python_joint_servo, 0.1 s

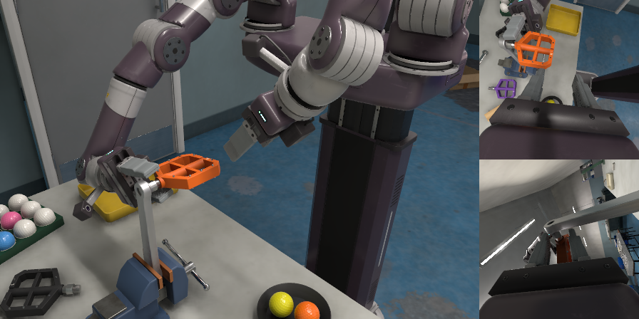R joints 1 96 14 39 -81 -106 -43, 529 16 251, 0 95 32, -25 31 -92, 37. L joints 10 24 25 105 56 50 34, 413 104 314, 0 -64 -77, -100 0 0, 55. Torso joints 850. Base. Camera 816 496 614, -60 -62 -51, -72 69 1
right.servo_j([0.012, 1.669, 0.236, 0.684, -1.408, -1.858, -0.747])
right.gripper.move(0.037)
left.servo_j([0.166, 0.420, 0.438, 1.840, 0.982, 0.867, 0.589])
left.gripper.move(0.055)
torso.move(0.850)
base.move(0.000, 0.000, 0.000)

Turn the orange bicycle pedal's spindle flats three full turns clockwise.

right.servo_j([0.024, 1.552, 0.294, 0.774, -1.472, -1.783, -0.783])
